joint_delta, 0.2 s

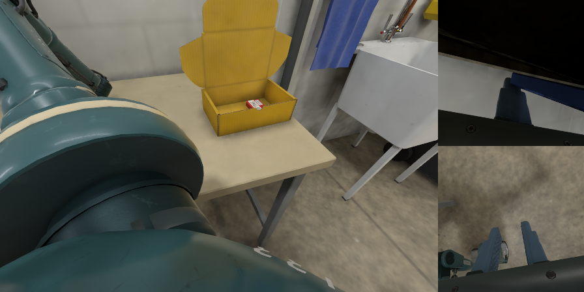R joints 125 74 -119 119 93 -82 42, 410 -332 29, 18 1 -98, 2 -100 0, 29. L joints 20 124 -91 91 29 -44 -34, 25 861 22, -24 90 -38, -96 -26 -2, 0. Torso joints 206. Base. Head 54 44. Camera 78 66 338, 42 58 -69, 81 -59 0

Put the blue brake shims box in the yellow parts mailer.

R500499500500501500501500 L494518526567502454508500 B500500500 E499500
